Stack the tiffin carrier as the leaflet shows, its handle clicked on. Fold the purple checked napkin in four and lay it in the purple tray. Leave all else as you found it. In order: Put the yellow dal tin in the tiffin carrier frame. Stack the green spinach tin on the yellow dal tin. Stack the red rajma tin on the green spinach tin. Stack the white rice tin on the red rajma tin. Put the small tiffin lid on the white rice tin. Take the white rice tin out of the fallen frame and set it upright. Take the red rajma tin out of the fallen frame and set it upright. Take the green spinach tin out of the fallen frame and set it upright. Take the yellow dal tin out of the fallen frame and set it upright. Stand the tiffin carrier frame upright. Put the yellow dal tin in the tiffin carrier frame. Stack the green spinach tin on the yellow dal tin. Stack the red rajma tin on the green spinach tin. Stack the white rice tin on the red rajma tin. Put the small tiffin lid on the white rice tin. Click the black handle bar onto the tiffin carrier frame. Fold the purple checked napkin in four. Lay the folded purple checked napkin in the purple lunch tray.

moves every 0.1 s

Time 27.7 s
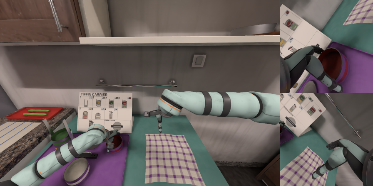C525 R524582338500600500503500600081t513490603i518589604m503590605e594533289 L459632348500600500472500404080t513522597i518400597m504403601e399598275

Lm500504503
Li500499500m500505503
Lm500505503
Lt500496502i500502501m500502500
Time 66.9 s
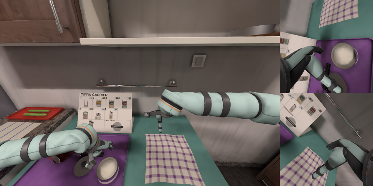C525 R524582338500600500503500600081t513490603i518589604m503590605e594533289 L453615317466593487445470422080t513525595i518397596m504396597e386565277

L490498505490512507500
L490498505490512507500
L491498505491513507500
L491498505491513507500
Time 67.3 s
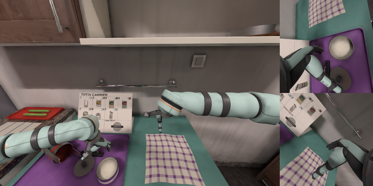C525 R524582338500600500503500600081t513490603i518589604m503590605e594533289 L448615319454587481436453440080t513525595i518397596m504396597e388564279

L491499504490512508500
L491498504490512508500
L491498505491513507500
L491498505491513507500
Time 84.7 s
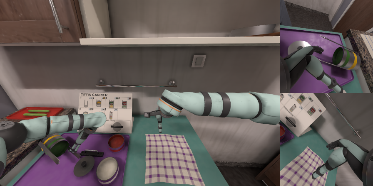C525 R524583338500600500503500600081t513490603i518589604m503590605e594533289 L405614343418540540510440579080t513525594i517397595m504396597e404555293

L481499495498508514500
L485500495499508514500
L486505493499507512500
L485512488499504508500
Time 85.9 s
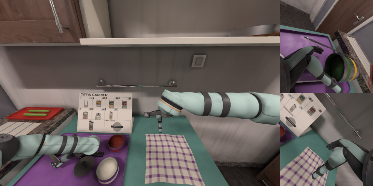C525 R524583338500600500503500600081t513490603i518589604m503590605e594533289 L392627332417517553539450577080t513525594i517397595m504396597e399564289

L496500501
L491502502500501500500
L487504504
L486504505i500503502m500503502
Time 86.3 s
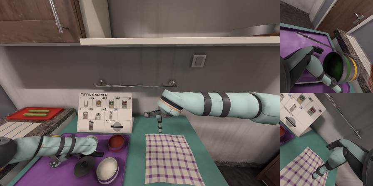C525 R524583338500600500503500600081t513490603i518589604m503590605e594533289 L387629334417517554539450577080t513525594i517397595m504396597e397565288

L487502506t500497502
L488501506i500503502
L490500506
L493500504
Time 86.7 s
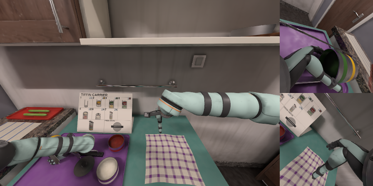C525 R524583338500600500503500600081t513490603i518589604m503590605e594533289 L382630337417517554539450577080t513522596i517400597m504399598e396567286

L497499501t500494504i500506503m500504502
L499498500t499499501i500499500m499500500
Lt500497501i500502501m500501500
hold
Lt500496502i500504502m500503502
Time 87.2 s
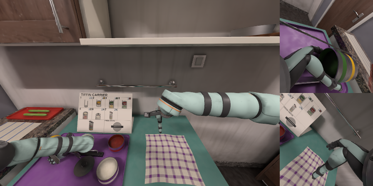C525 R524583338500600500503500600081t513490603i518589604m503590605e594533289 L381630337417517554540450577080t513519598i517402599m504401599e396568286

Lt500496502i500504502
Lt500495502i500505502m500503501
Lt500493503i500505502m500503501
Lt500493503i500506503m500503501
Lt500493503i500506503
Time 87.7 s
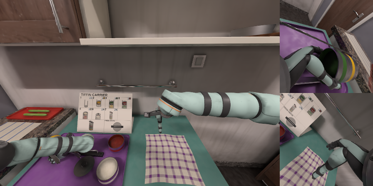C525 R524583338500600500503500600081t513490603i518589604m503590605e594533289 L381630337417517554540450577080t513516600i518404600m504405601e396568286

Lt501491503i500508503m500503501
L502498498t501490503i499510503m500504501
L503498498t501488504i499511504m500504502
L503498498t500488504m500504502
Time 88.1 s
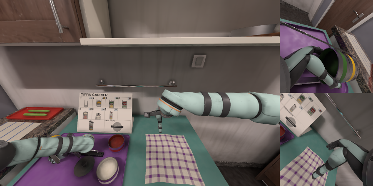C525 R524583338500600500503500600081t513490603i518589604m503590605e594533289 L382630337417517554540450577080t513515600i518405600m504406602e396568286

Lt500486504i499511504m500505502
hold
Lt501484504i499512504
hold
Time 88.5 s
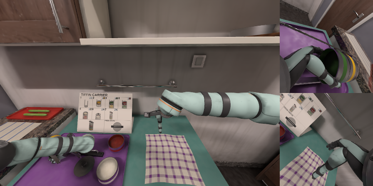C525 R524583338500600500503500600081t513490603i518589604m503590605e594533289 L382630337417517554540450577080t514514601i518405601m504406603e396568286

Lt500483504i499514505m500507501
hold
L503498498t499481504i499516505
L506497497
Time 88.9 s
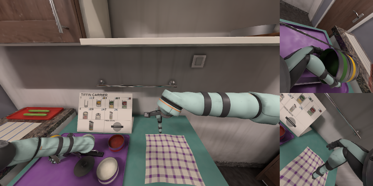C525 R524583338500600500503500600081t513490603i518589604m503590605e594533289 L383630337417517554540450577080t513514601i518405601m503406603e396568287

L508494499t499479504i499518505m500508501
L509491501
L509489503t501477504i499519505m501510501
L509487505
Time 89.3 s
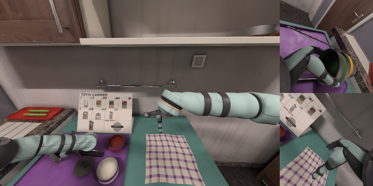C525 R524583338500600500503500600081t513490603i518589604m503590605e594533289 L386627338417517554540450577080t512513601i518405601m503406603e398566288

L508486506500500501500
L508485506
L509483506t502477504i498520505m502511502
L510482506
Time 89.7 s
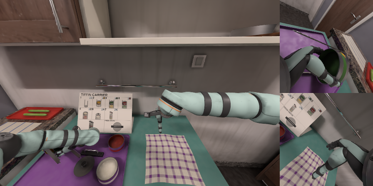C525 R524583338500600500503500600081t513490603i518589604m503590605e594533289 L390621341417517554540450577080t513513602i518405601m503406602e400563290

L511480507
L512479506
L510481505
L507486503
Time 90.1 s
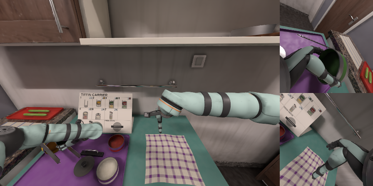C525 R524583338500600500503500600081t513490603i518589604m503590605e594533289 L394613344417517554540450577080t513513602i518405601m503406602e402558292

L504492501
hold
hold
Lt500478503i498521505m502512502
L501497499
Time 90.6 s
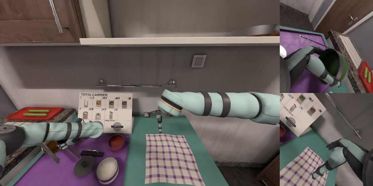C525 R524583338500600500503500600081t513490603i518589604m503590605e594533289 L394613345417517554540450577080t513513602i518405600m503406602e403558292

L502497499501498498500
L504497500501497496500
L507497501501495492500
L509497502501492488500
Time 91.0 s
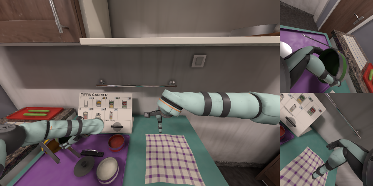C525 R524583338500600500503500600081t513490603i518589604m503590605e594533289 L396613345416525548530446579080t513512602i518404600m503405602e403557292

L511497503501491486500
L511497504502490486500t500480503i498522505m502514502
L511497504502490486500
L511497503502490485500
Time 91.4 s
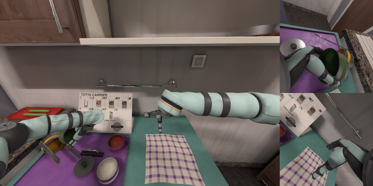C525 R524583338500600500503500600081t513490603i518589604m503590605e594533289 L401613347417543536504440580080t513512602i517405600m503405602e405556293

L511497503502490485500
L510497503501491485500
L510497503501491485500
L510497503502490485500
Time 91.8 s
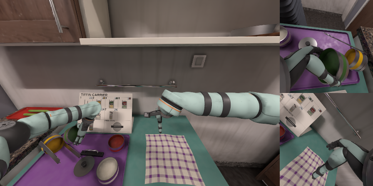C525 R524583338500600500503500600081t513490603i518589604m503590605e594533289 L405613349425561525478441577080t513512602i517405600m503405602e406556294

L510497504502490486500t499481503i498522506
L510497503502490486500
L510497503502490485500
L509497503502490485500
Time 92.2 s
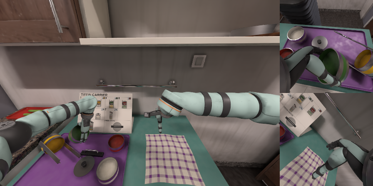C525 R524583338500600500503500600081t513490603i518589604m503590605e594533289 L410614351438577516452447570080t513512602i517404600m503405602e407556294

L509497503502491486500
L509497503501491486500
L509498502501490485500
L509499502502490485500t498481503i498523505m503514502
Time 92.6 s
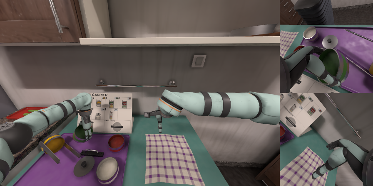C525 R524583338500600500503500600081t513490603i518589604m503590605e594533289 L414614352455589509431459560080t513513602i517405600m503406603e407557294

L510501501502490485500
L512504500502490485500
L513507499502490486500
L513510498502490486500
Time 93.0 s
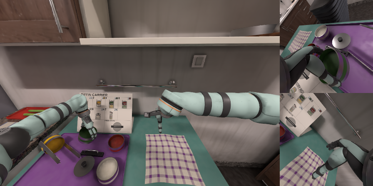C525 R524583338500600500503500600081t513490603i518589604m503590605e594533289 L420618353475597506415475547080t513513602i517406601m504406603e404561293

L513511498502490485500
L513511498502491485500e496523495
L513511497502491486500e496526495
L512510497501491487500e497523494
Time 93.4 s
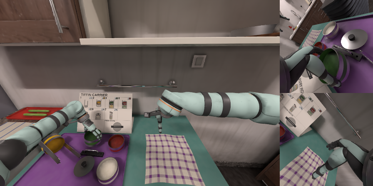C525 R524583338500600500503500600081t513490603i518589604m503590605e594533289 L426624353496600506406494533080t513513602i517406601m504406603e401570289

L508506498501494490500t497482503i498521505e499517496
L506503498501496494500e501512498
L504500498e502506500
Le503501502
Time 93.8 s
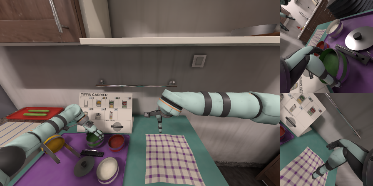C525 R524582338500600500503500600081t513490603i518589604m503590605e594533289 L429626353504600507404502528080t513513602i517406601m504406603e400575287

Li498522505m501513502
hold
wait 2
L501498498
L502498497500500499500
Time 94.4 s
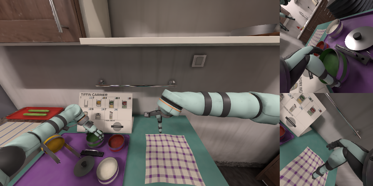C525 R524582338500600500503500600081t513490603i518589604m503590605e594533289 L429626353504600507404502528080t513513602i517406601m504406603e400575287

hold
hold
hold
L501501498502500500500
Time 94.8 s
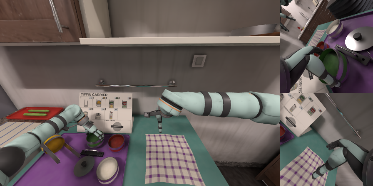C525 R524582338500600500503500600081t513490603i518589604m503590605e594533289 L429626352505600507404502528080t513513602i517406601m504406603e399575287

L501506498505500499500
L501508498506500499500
L500508498505500499500
L500507498503500499500
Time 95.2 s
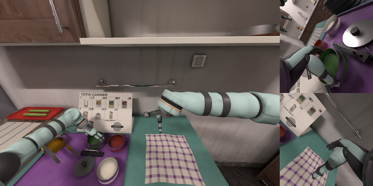C525 R524582338500600500503500600081t513490603i518589604m503590605e594533289 L429631353506599515404502529080t513513602i517406601m504406603e397578284

L501504498
hold
L501498499
hold
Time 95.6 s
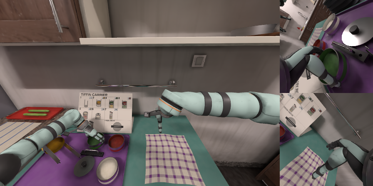C525 R524582338500600500503500600081t513490603i518589604m503590605e594533289 L429632353507599515404502529080t513513602i517406601m504406603e397579284

hold
Lt499487503i499517505m501510502
L501499498t500496501i500506502m500504501
Lt500501500i500499500m500499500
Lt500501499i500499499m500499499
Lt500501499i500499499m500498498
Lt500501499i500499499m500498498
Lt500505497i500494496m500494495
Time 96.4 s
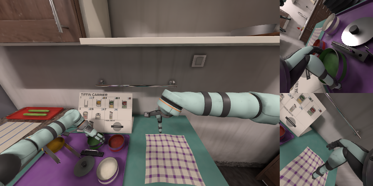C525 R524582338500600500503500600081t513490603i518589604m503590605e594533289 L429632353506599515404502529080t513517600i518402599m503403601e397579284

L501498499t502509494i500492494m500494496
Lt498507496i500494496
Lt499503497i500499499
Lt499500500i500502502
hold
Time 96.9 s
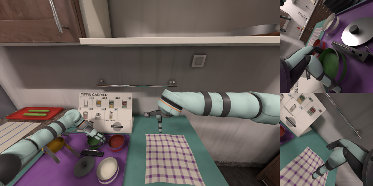C525 R524582338500600500503500600081t513490603i518589604m503590605e594533289 L429632353506599515404502529080t512524596i518397595m503398597e397579284

hold
hold
L501496498
L501490498
L500482499
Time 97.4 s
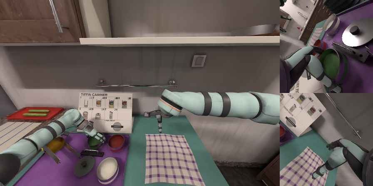C525 R524582338500600500503500600081t513490603i518589604m503590605e594533289 L429631352506599515404502529080t513524596i518398596m503398597e397579284

L499469499
L499461498500501501500
L496471498499504506500
L493487498498507512500
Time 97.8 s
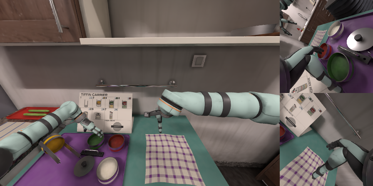C525 R524582338500600500503500600081t513490603i518589604m503590605e594533289 L427618353503599515405498531080t513524596i518398596m503398597e395572284

L490495498498509515500
L488498497498509515500
L488498497498509515500
L489497497498509516500
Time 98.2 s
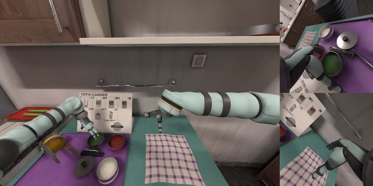C525 R524582338500600500503500600081t513490603i518589604m503590605e594533289 L421617352482598512413479544080t513524596i518398596m503398597e398568288

L489497497499509516500
L488497497499509516500
L488497497498509516500
L488497497498509515500
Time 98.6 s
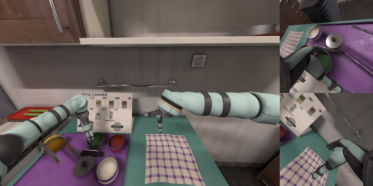C525 R524582338500600500503500600081t513490603i518589604m503590605e594533289 L415617351461591514428460557080t513524596i518398596m503398597e401565290

L488498497498509515500
L488498496498509516500
L489498496498509516500
L488498496498510515500
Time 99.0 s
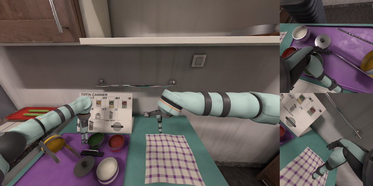C525 R524582338500600500503500600081t513490603i518589604m503590605e594533289 L409616350443580518448447567080t513524596i518398596m503398597e402563291

L488498497498510515500
L488499497498509516500
L488499496499509516500
L487498496499509515500
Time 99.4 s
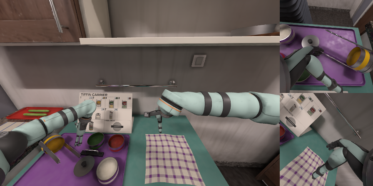C525 R524582338500600500503500600081t513490603i518589604m503590605e594533289 L402616349428565526472440575080t513524596i518398596m503398597e402564291

L487498496498509515500
L487498496498509516500
L487499496498509515500
L487499496498509515500
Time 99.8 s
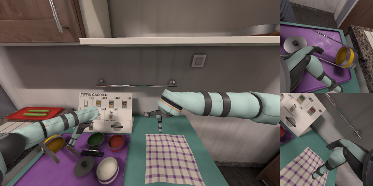C525 R524582338500600500503500600081t513490603i518589604m503590605e594533289 L396615349420548535497439579080t513524596i518398596m503398597e401564290

L487499496498509516500
L487499496499509515500
L488499496499509515500
L490501495499508514500
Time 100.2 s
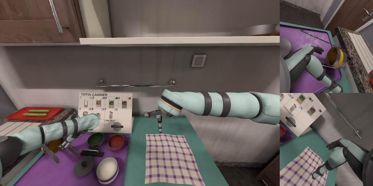C525 R524582338500600500503500600081t513490603i518589604m503590605e594533289 L390615348416529545523443579080t513524596i518398596m503398597e399566289

L489506491499506510500
L487512486499504507500
L486517482499503505500
L488518481499502504500
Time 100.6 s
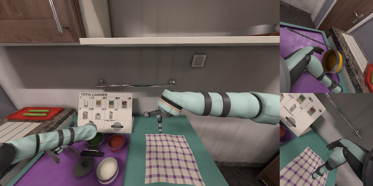C525 R524582338500600500503500600081t513490603i518589604m503590605e594533289 L384621343417520551536448578080t513524596i518398596m503398597e395570285

L491514484500501504500
L495510489500501503500
L497506493
L498503494
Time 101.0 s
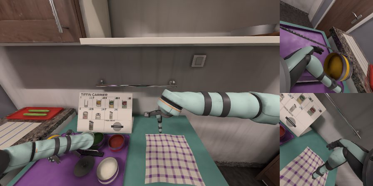C525 R524582338500600500503500600081t513490603i518589604m503590605e594533289 L381626338417516553539450577080t513524596i518398596m503398597e393572283

L500501496
hold
hold
hold
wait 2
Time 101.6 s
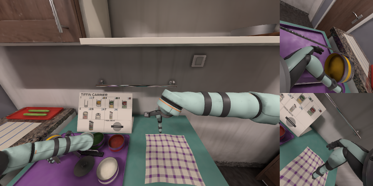C525 R524582338500600500503500600081t513490603i518589604m503590605e594533289 L381627337417517553539450577080t513524596i518398596m503398597e393573282

L501497500
hold
hold
hold
L497500500500501500500
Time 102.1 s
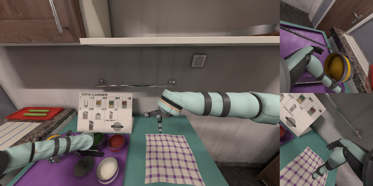C525 R524582338500600500503500600081t513490603i518589604m503590605e594533289 L381627338417517553539450577080t513524596i518398596m503398597e393573282

L493502501
L489503503500501500500
L488503505t500498501i500502501m500502501
L488502506500501500500t500495503i500504502
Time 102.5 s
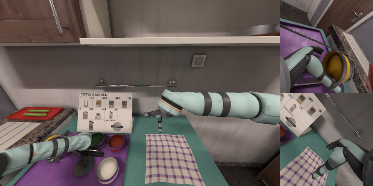C525 R524582338500600500503500600081t513490603i518589604m503590605e594533289 L376629340417517554540450577080t513524596i518398596m503398597e393574282

L490501506t500498501i500502501
L492500505t500497501i500502501
L494499503t501489504i500507503m500504501
L497498501t500499500i500499500m500500501
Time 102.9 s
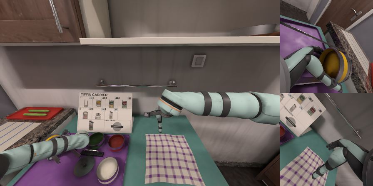C525 R524582338500600500503500600081t513490603i518589604m503590605e594533289 L372630342418517554540450577080t513518598i518402598m503400598e393575281

Lt500492503i500505502m500503501
Lt500487504i500509503m500505501
Lt501484505i500511504
Lt501480505i499514504m500506502
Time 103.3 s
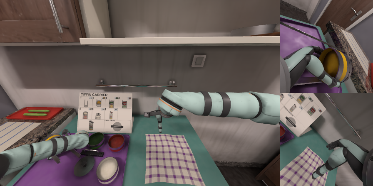C525 R524582338500600500503500600081t513490603i518589604m503590605e594533289 L372630342418517554540450577080t513513601i518404599m504404599e393575282

Lt501480504i499515504
Lt501478504i499517505m500508502
Lt500477504i499518506m500509503
hold
hold
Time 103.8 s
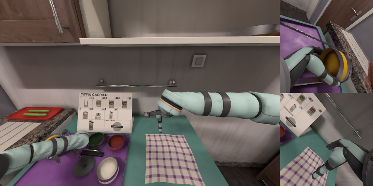C525 R524582338500600500503500600081t513490603i518589604m503590605e594533289 L372630342418517554540450577080t513513601i518405600m503405601e393575282

L503498498
L506497497
L508494499
L509491501
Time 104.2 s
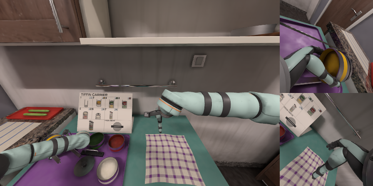C525 R524582338500600500503500600081t513490603i518589604m503590605e594533289 L374629342418517554540450577080t512513601i518405600m503405601e393575282

L509489504500499500500
L509487506
L509486506
L509486506
